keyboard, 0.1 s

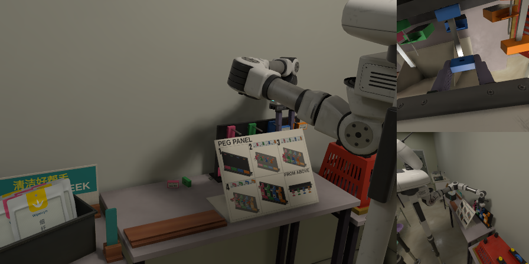R 334 491 1431, 4 99 -10, 90 0 43, 41. Base. Camera 702, 1 34 94, 100 -4 0

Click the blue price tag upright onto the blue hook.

> a1 w2 x10
